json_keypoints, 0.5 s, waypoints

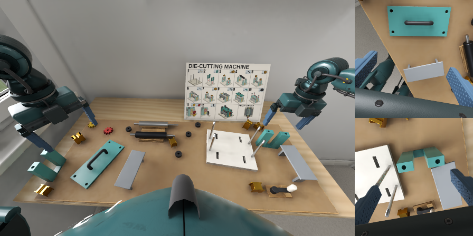R 464 -385 169, -1 1 -100, -12 -99 -1, 110. L 335 308 244, 0 0 -100, 80 -59 0, 110. Base. Camera 111 3 539, 71 2 -71, 3 -100 0
{"right": {"points": [464.8, -386.2, 289.1, 471.6, -320.6, 169.6, 456.0, -449.7, 168.6]}, "left": {"points": [335.5, 307.3, 364.1, 387.7, 269.2, 243.9, 283.2, 346.5, 244.3]}, "base": [0.0, 0.0, 0.000]}

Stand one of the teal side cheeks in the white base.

{"right": {"points": [468.0, -402.2, 276.3, 479.3, -337.0, 156.9, 457.0, -465.1, 155.7]}, "left": {"points": [326.5, 463.0, 292.0, 389.9, 459.6, 171.2, 260.4, 470.4, 172.8]}, "base": [-0.1, 0.2, 0.000]}
